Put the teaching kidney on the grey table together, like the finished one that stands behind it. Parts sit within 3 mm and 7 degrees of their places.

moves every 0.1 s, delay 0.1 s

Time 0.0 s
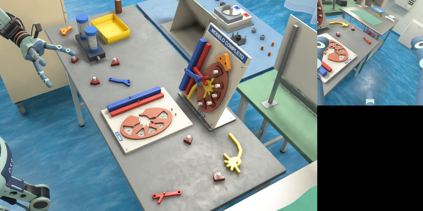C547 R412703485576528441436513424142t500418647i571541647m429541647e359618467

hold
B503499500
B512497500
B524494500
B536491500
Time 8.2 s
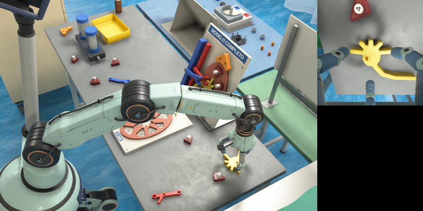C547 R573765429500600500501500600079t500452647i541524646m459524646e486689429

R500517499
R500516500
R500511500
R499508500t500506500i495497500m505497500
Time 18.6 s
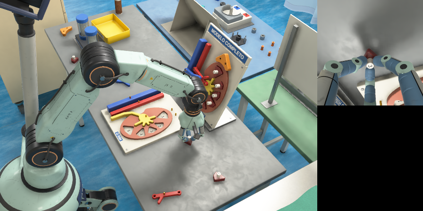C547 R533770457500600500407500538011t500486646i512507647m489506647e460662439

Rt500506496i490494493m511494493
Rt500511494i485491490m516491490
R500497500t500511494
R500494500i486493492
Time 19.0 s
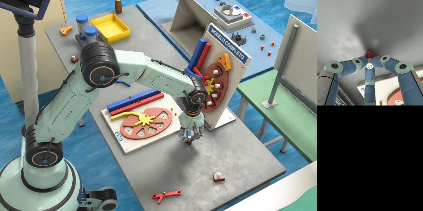C547 R533769457500600500407500538008t500487645i511506645m490505646e460662439

R500491500
R500489500
R500489500t500506497i491495495m509495495
R500491500
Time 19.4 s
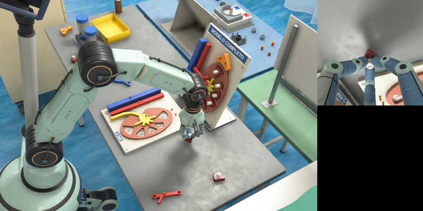C547 R533765457500600500407500538008t500487645i511506645m490505646e458660439

hold
R500499500t500507497
hold
hold
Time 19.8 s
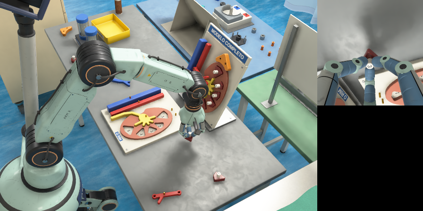C547 R533764457500600500407500538008t500487646i511506645m490505646e458660439

R499496500500503500500
R497493501499508500500
R493490502499516500500
R489490503500523500500
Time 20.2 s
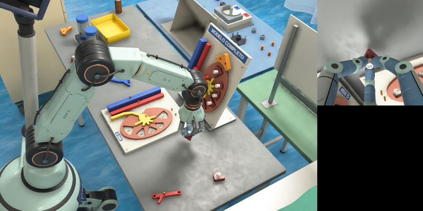C547 R531761458500600499413501550008t500487646i511506645m490505646e456659438

R486491504500531501500t500508496i490495495m510495494
R484492505500538501500t500509495i489494494m512494493
R484494505499541501500t500511495i487493493m513493492
R485495504499541501500t500511494i486492492m514492491
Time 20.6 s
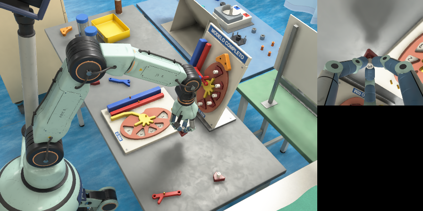C547 R525758460500600499444500583008t500487645i511506646m490505646e451656438

R485497504499542501500
R486498504499541500500
R486498504499542500500
R487498504500543500500
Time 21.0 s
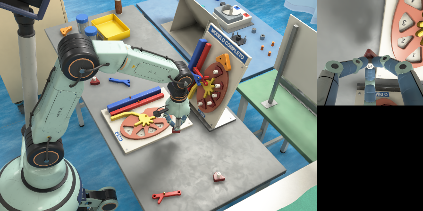C547 R519757462500600498504502600007t500488645i511506646m491505646e447654437

R487499504500542500500
R487500504499542500500
R487500504499542500500
R486500504499542501500
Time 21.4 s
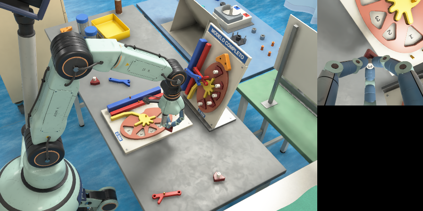C547 R512756464499600498570502572007t500488645i511506646m491505646e442651437

R485500504499542501500
R484501504499541500500
R482502505499541499500
R480504506499540500500
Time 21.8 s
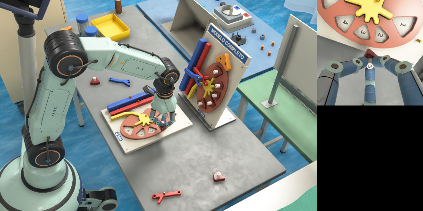C547 R506757465498600497597502524007t500488645i511506646m491505646e439650436

R479507506499532500500
R480509505499522500500
R486510504500512500500
R494510502
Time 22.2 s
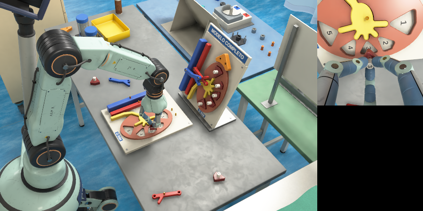C547 R497760468498600497598501481007t500488645i511506646m491505646e435649435

R498507501
hold
R500500500
hold
hold
